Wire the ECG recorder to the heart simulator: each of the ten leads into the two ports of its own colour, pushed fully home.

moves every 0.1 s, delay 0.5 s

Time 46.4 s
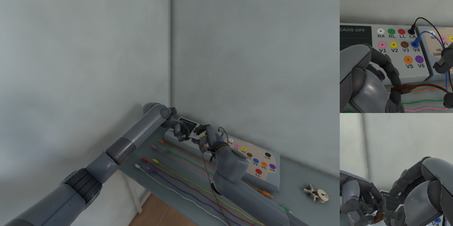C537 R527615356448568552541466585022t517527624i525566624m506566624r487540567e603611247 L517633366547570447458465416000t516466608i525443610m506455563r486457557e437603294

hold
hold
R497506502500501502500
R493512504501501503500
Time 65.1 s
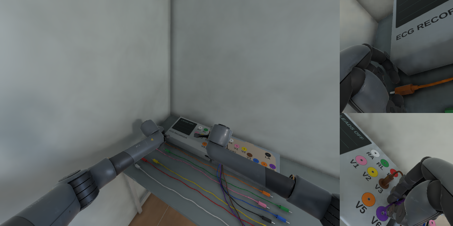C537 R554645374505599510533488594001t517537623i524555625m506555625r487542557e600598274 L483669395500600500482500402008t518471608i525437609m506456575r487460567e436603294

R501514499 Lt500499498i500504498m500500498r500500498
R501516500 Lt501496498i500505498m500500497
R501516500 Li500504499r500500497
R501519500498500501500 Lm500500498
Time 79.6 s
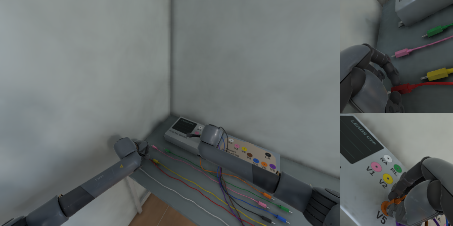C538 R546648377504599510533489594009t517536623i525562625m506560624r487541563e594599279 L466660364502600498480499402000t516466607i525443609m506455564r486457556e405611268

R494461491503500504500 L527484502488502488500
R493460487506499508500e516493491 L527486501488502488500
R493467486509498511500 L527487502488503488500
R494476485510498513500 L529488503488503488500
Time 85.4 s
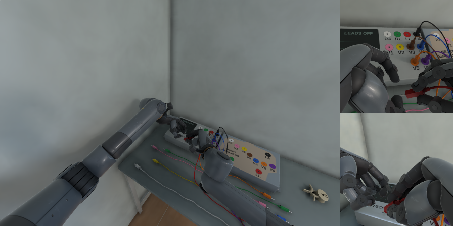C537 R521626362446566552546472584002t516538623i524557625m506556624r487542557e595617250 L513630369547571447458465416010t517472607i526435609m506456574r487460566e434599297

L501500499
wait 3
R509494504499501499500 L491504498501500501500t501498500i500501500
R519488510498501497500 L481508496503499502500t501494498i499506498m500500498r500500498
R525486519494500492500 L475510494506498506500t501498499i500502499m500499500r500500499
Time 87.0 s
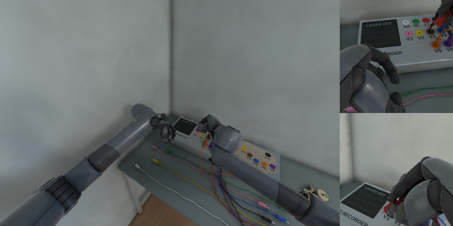C537 R539619377467587537540477589002t516538623i524557625m506556624r486543556e603599269 L497637366532588466470475408007t517470608i525437609m506456574r487460566e421605288

R523511529491500486500 L481512494510497511500
R525519531492501488500 L480514494510497511500
R523530528495501492500 L476520493509498509500
R518538522 L474525494507499507500e483503481
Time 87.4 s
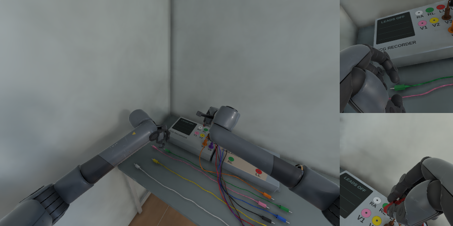C537 R546619385486596524536482592002t516538623i524557625m506555624r486543556e600591281 L490641364520596479475485404008t517471608i525437609m506456575r487460566e415607282

R511535512 L480524495504499504500e488502486
R505526504 L489519497
R502515500t504530486i499482493m500486492 L496510499
Rt503523490i499486494m500489494
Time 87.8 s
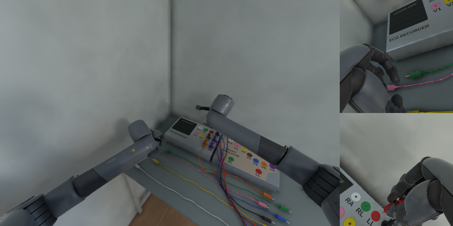C537 R557626397505599511533488593002t516538623i524557625m506555624r486543556e591587290 L482646362505600495481496402008t517471608i525437609m506456575r487460566e410609276

hold
hold
R499499500
hold
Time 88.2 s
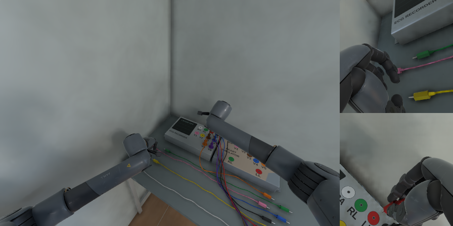C537 R561639401506599511533488594002t516538623i524557625m506555624r486543556e588590290 L474656361500600500482500402008t517471608i525437609m506456575r487460566e406610271

hold
R500499500 L500499500
hold
hold
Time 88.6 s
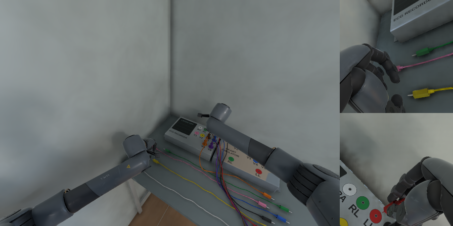C537 R561639402506599511533488593002t516538623i524557625m506555624r486543556e588590290 L474656361500600500482500402008t517471608i525437609m506456575r487460566e406610271

hold
R500505500 L502506500
R499510500 L505512500
R499511500 L507517500
R500509500e499499501 L506519500
R500507500e499499501 L505520499
R500505500 L504519499
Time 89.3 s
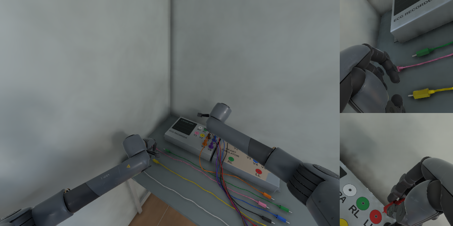C537 R561640402506599511533488593002t516538623i524557625m506555624r486543556e588590290 L474657361500600500482500402008t517471608i525437609m506456575r487460566e407610272

R499506500 L502516499
R500506500 L501511500t501496500i500503500
R500506500 L500505500t500494500i499505500
R500507500t504525489i499485494m500488494 Li499505500
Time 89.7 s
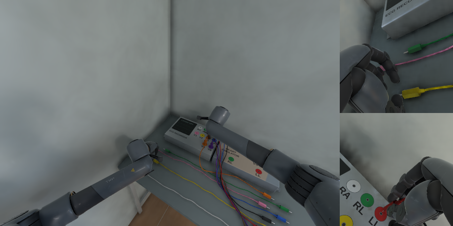C537 R561644402506599511533488593002t516538623i524557625m506555624r486543556e587591290 L477666361500600500482500402008t517471608i525437609m506456575r487460566e410613271

R500510499t504529487i499484493m500486493 Li500505500
R501512499t505531485i499482492m500485492 Lt500502499i500501499
R501513500t505533484i498481492 Lt501499498i500503498m500500499r500500499
R501515500m500484492 Lt501496498i499504498m500500498r500500498
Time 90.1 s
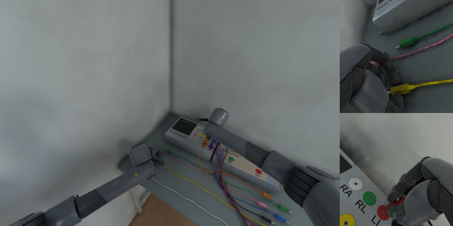C537 R561646402506599511533487593002t516538623i524557625m506555624r486543556e586592290 L477670361500600500482500402004t517468608i525439609m506456575r487460566e412614270

R501518499 Lt501495498i500505498m500500497
R501520499 Lm500500497r500500498
R501521499 Lt501494498i500506497
Lm500500498r500499498
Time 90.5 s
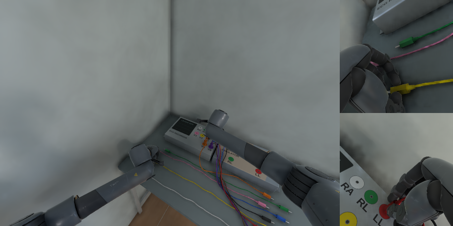C537 R561648402506599512533487593001t516538623i524557625m506555624r486543556e586593291 L477670361500600500482500402001t517467607i525442609m506456575r487460566e412614271

Lt501493497i499507496
L501502503t501492497i499508496m500500498r500500498
hold
Lt501491496i499509495r500500499
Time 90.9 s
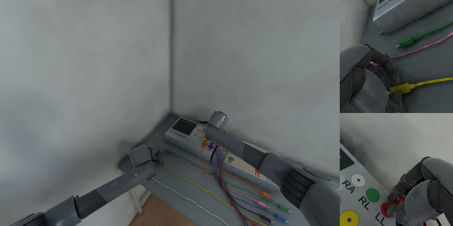C537 R561649403507599513533486593001t516539623i524557625m506555624r486543556e585594291 L477669361500600500482500402000t517466607i525443609m506456571r487460564e412614272

L501503503t502491496i499510494m500500499r500499499
L501504505t502490496m500500498r500499498
Lt502490495i499511493m500500498
Lt502489495m500500498r500500498
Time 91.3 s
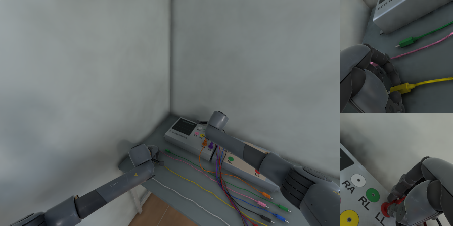C537 R561649403507599513533486593001t516539623i524557625m506555624r486543556e585594291 L477669361500600500482500402000t517466607i525443609m506456569r487459562e412614272

Li499512493m500499498r500499498
Li499511493m500499498r500499498
Lt502490495m500499498r500499498
R501516500t504529486i499483493m500485492 Lm500500498
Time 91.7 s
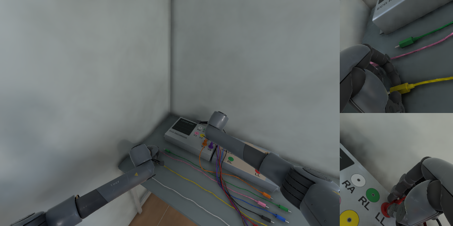C537 R561649403507599513533486593001t516539623i524557625m506555624r486543556e585594291 L478670362500600500482500402000t516466607i525443609m506456567r487458560e412615272

R501510500t502514495i499492497m500493497 L501496503
R501501500t500499500i500501500m500500501 L502487503t503491496
R500498500m500501500 L507476503498500499500i499510494
R501498500t500499500i500501500m500501500 L514467502497501497500
Rt500499500i500502500m500502500 L518466502495502494500
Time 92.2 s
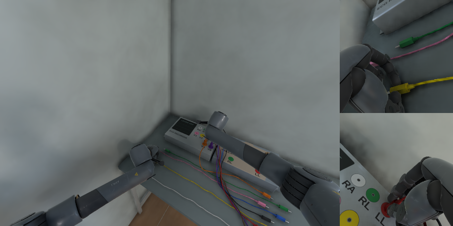C537 R561649403507599513533486593001t516539623i524557625m506555624r486543556e585594291 L478670362500600500482501402000t516466607i525443609m506455564r486457557e412614272

R501497500t500497500i500503500m500504500 L519471503492503492500
R500489499t500491500i501508499m500510499r500498504 L518478503490503491500
R498478497i501508499m500510499r500497506 L517482503490503490500e506491516
R494468490t500495500i500504499m500506500r500498508e514490498 L516484503490503490500
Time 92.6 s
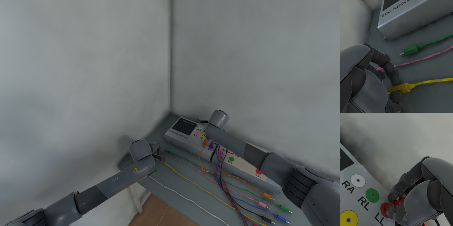C538 R561648401506599511533488593005t517536623i525559625m506557625r486543556e586593290 L480660362502600498482498402000t517466607i525443609m506455564r486457557e412613273

R489461482m500501500e518489495 L516485503490503490500
R485461474502500504500i500499500r500500504 L516487503490502489500
R481466468506499508500i500499500m500499500 L516488503490502490500
R481474467509498511500 L517489503491503490500
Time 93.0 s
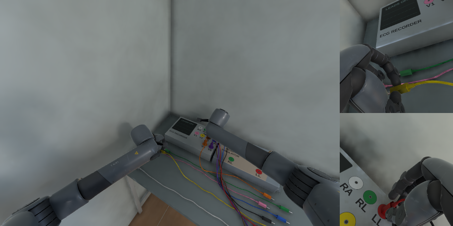C538 R561644401506599511533487593021t517529623i525566625m506566624r487541560e588592289 L489650362515598485477488403000t517466607i525443609m506455564r486457557e414609280

R483480470510498514500r500500501 L518489503491503490500
R485485472510498515500 L519489503490503490500
R484488474510498515500 L520488504490502490500
R484491475511498515500e514511470 L524487504491502490500
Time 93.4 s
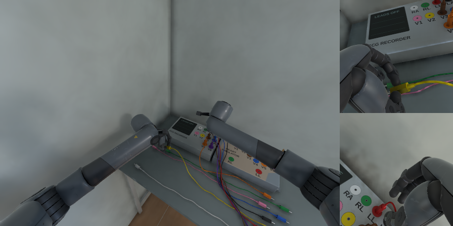C537 R555627391501599516534485593023t516527623i525567624m506567624r487540566e597590284 L496644363529591469471478407000t517466607i525443609m506455564r486457557e419607285

R485492474511498515500 L529486504492502491500
R484493473511497514500 L528488503494502493500
R483494472511497514500 L521491502
R479495469511498514500 L512495501499500499500
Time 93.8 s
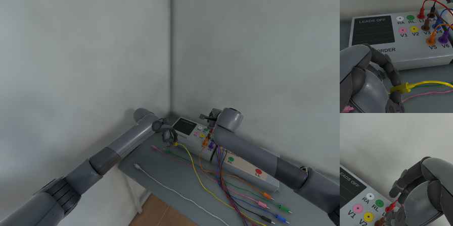C537 R547620379480593531535478591023t516527623i525567624m506567624r487540567e605595272 L505639364540580455463470412000t517466607i525443609m506455564r486457557e425604290

R473496466510498514500
R473500472507498510500
R478504482504499505500e489516486
R486505492
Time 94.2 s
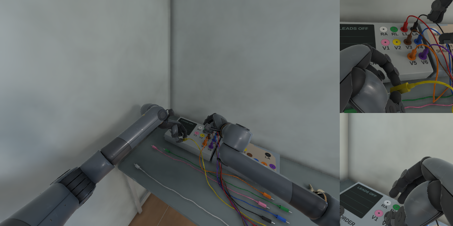C537 R538615367458578546538469587023t516527623i525567624m506567624r487540567e608601258 L517633366546571447457466416000t517466607i525443609m506455564r486457557e434601295

R494504498500500501500
R499501500
hold
hold
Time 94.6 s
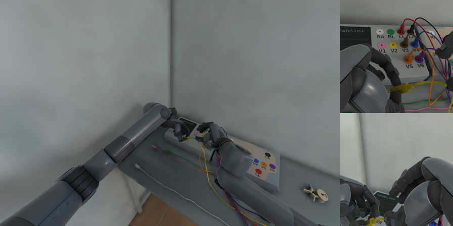C537 R528615357448568552540466585023t516527623i525567624m506567624r487540567e604611247 L518633366547571447457466416000t517466607i525443609m506455564r486457557e435601296

hold
R501500500 L500499499i499511493
R502501500 L500498498
L500498498
hold
